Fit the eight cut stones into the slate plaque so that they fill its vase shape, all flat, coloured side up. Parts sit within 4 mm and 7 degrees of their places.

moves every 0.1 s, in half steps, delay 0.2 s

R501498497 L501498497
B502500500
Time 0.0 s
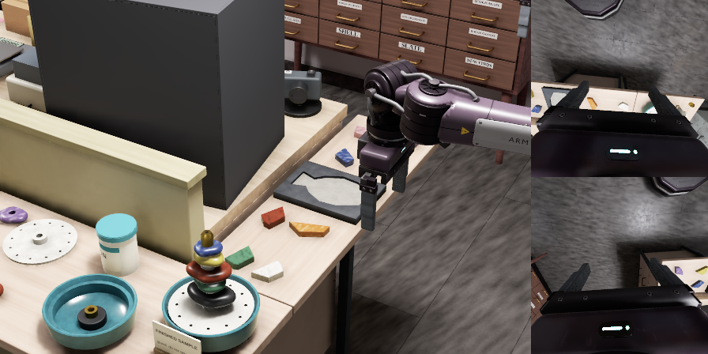C533 R641696702500600500451500413110e678647619 L545704541500600500450500413110e624653501

B508500500
B517500500
B526500500
B533500500
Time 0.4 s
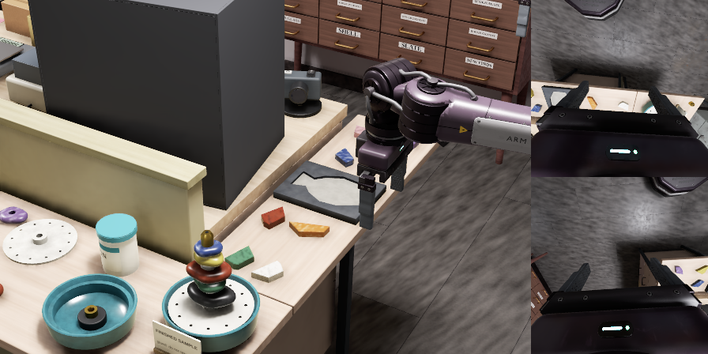C533 R640696703500600500451500413110e676647620 L544703542500600500450500413110e622653502

B538500500
B543500500
B546500500
B547500500
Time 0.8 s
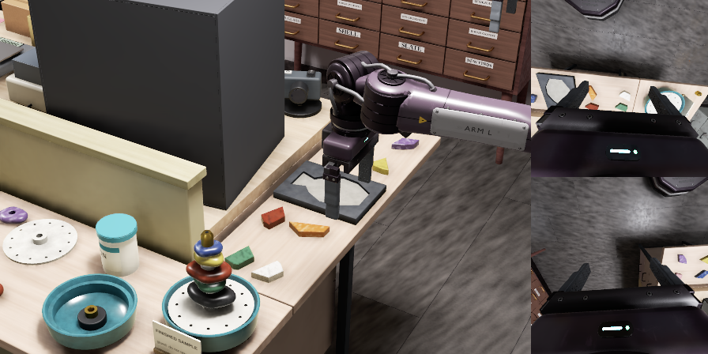C533 R626697711500600500451500413110e664647627 L529704550500600500450500413110e610653509

L503500496 B547500500
B546500500
B543500500
B539500500
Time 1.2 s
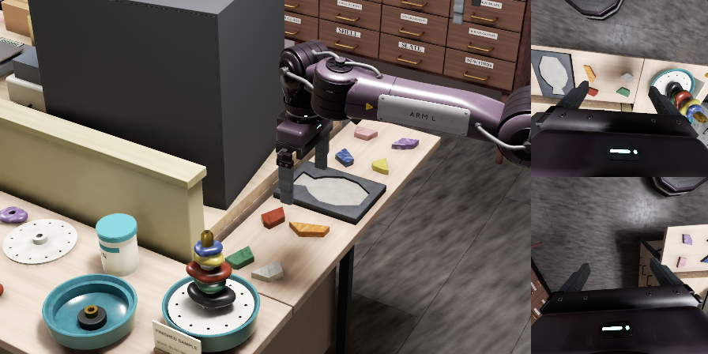C533 R608696721500600500451500413110e647647637 L512704560500600500450500413110e593653519

B533500500
B526500500
B519500500
B511500500
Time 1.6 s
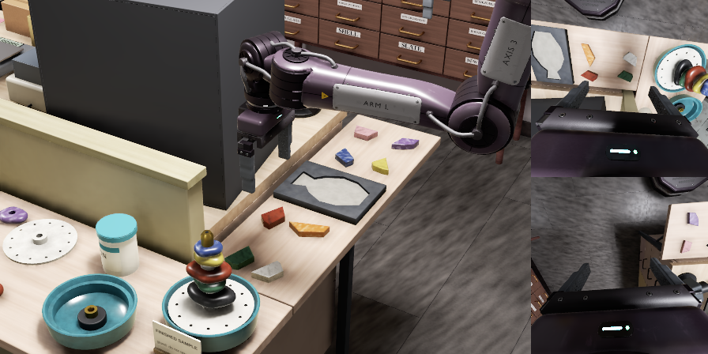C533 R593697730500600500451500413110e632647645 L497704568500600499450500413110e578653527

hold
hold
R501498490500496500460 L504500498500504500460 B500500500
R495504482500490500460 L503504501500510500460
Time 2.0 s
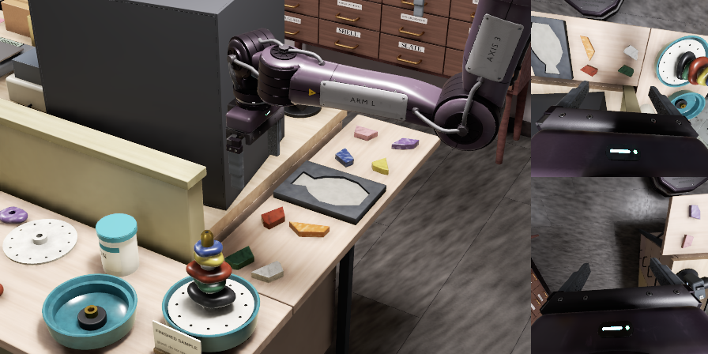C533 R590697732500600500451500413110e627648648 L494704570500600500450500413110e573654530

R483516464500476500460 L505510504500526500460
R473524442500460500500 L510518506500542500500e488498504
R470532419500446500500 L518524508500556500460
R466538403500436500460 L524526510502566499460
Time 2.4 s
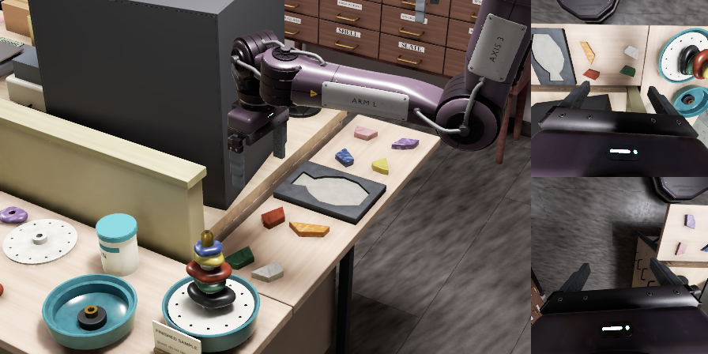C533 R588699726500600500463500407110e627649645 L495705571500600499438499421099e573653530

R464542395501430502460 L525526512502572499460
R465542396501430502467 L525526514500574500464
R463542397500430500500 L525528516500574500500
R461542398500430500500 L522528515500572500500
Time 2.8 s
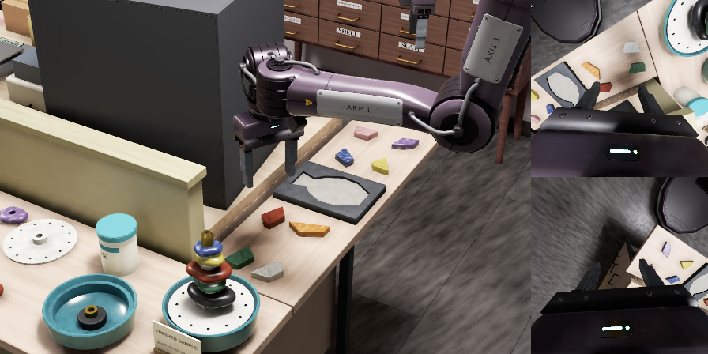C533 R580708705500600500512500401070e630653632 L500711574500600500408500462065e571653529

R461544398498430501500 L522528515502572499500
R461544398498432501500 L524528514502572499500
R463542397500432500500 L525528514500572500500
R465542396500430500500 L525528516500572500500
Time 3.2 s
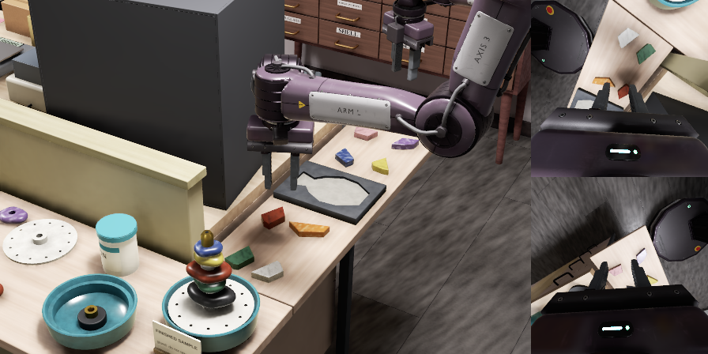C533 R572716685500600500556500417041e636655623 L504717577500600500401500511034e566653524

R464542399498430501500 L525528516502572499500
R463544402498432501500 L524528514502574499500
R465542410498438501500 L525528514502572499500
R472542422498446501500 L525528516500572500500
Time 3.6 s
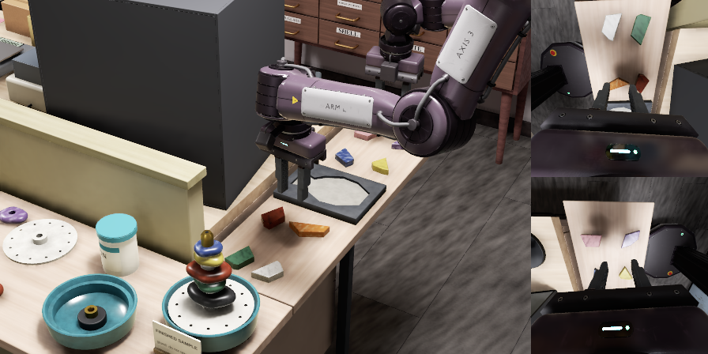C533 R562728660500600500593500464041e641655624 L510725581500600500426500567034e558650518

R480542445498462501500 L525528516501572502500
R490540469501480502500 L525526516502572499500
R495532487501492502500 L523526513500566500500
R500524496 L520526512501556502500
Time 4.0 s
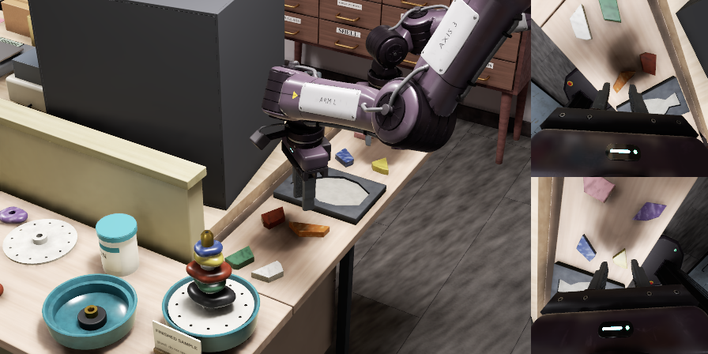C533 R556737645500600500600500498041e639654630 L515732584500600500473500596034e550647516

R501514502 L515530508500540500500
R503506501 L509530504502524499500
R502502499 L504526503
L502522499500502500500
